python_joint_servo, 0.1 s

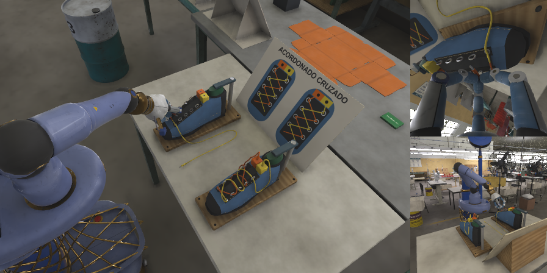R joints 77 42 88 135 -97 24 -54, 525 34 123, 63 24 -74, -61 74 -29, 1, tips 0 -10 133, 10 5 133, -4 2 133. Torso joints 453. Base. Camera 282 -612 856, 31 53 -79, 86 -51 0
arm.servo_j([1.336, 0.731, 1.543, 2.353, -1.695, 0.426, -0.934])
arm.gripper.move(0.001)
arm.move_thumb(0.000, -0.010, 0.133)
arm.move_index(0.010, 0.005, 0.133)
arm.move_middle(-0.004, 0.002, 0.133)
torso.move(0.453)
base.move(0.000, 0.000, 0.000)

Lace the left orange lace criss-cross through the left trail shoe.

arm.servo_j([1.319, 0.736, 1.525, 2.358, -1.741, 0.431, -0.889])
arm.gripper.move(0.000)
arm.move_thumb(0.000, -0.007, 0.131)
arm.move_index(0.005, 0.003, 0.129)
arm.move_middle(0.001, -0.001, 0.130)
